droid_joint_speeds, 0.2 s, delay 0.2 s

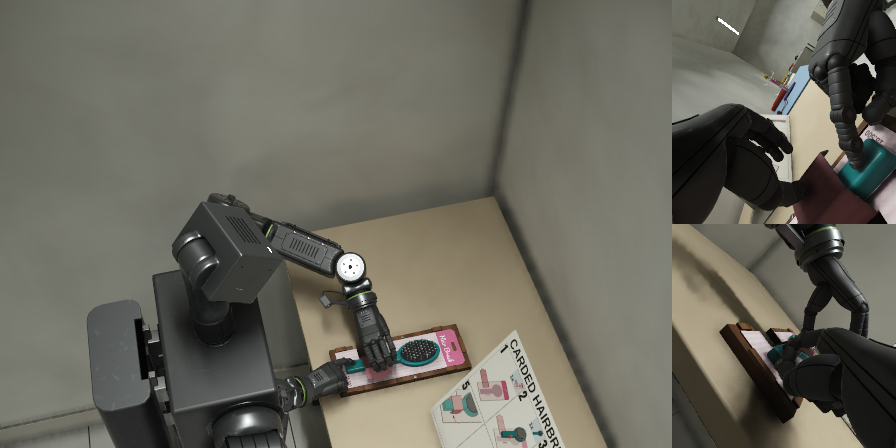R joints -9 7 -71 107 -59 -60 58, 278 119 17, 42 9 -90, 83 37 43, 0, tips 28 66 80, 24 92 102, 4 34 54, -8 31 50, -18 32 46. L joints 3 52 -33 110 111 -47 -97, 365 123 67, 24 -49 -84, 13 87 -47, 29, tips 12 -19 104, 18 -61 105, 4 -61 105, -11 -61 102, -24 -63 92. Torso joints 776. Base. Camera 75 -803 1762, 13 60 -79, 97 -23 -1

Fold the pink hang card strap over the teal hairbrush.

[-0.05, 0.00, 0.00, 0.23, 0.02, -0.14, -0.18, 1.00, 0.000, 0.000, 0.000, 0.000, 0.000, 0.000, 0.000, 0.000, 0.000, 0.000, 0.000, 0.000, 0.000, 0.000, 0.000, -0.01, 0.00, -0.01, 0.02, -0.02, 0.02, 0.01, 0.61, 0.000, 0.000, 0.000, 0.000, 0.000, 0.000, 0.000, 0.000, 0.000, 0.000, 0.000, 0.000, 0.000, 0.000, 0.000, 0.000, 0.000, 0.000, 0.00]
